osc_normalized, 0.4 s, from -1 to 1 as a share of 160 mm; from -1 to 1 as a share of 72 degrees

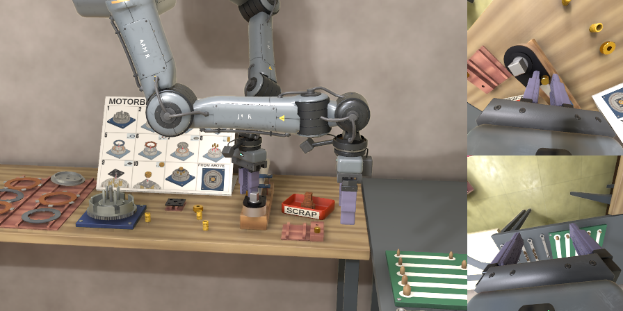R 505 -243 217, 0 0 -100, 0 100 0, 94. L 261 214 86, 0 0 -100, -70 71 0, 24. Base. Camera 425 -1711 775, -10 95 -29, 99 11 0

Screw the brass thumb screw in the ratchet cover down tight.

[0.000, 0.000, 0.000, 0.000, 0.000, 0.000, -1.00, 0.000, 0.000, 0.000, 0.000, 0.000, 0.286, 0.49, 0.000, 0.000, 0.000]
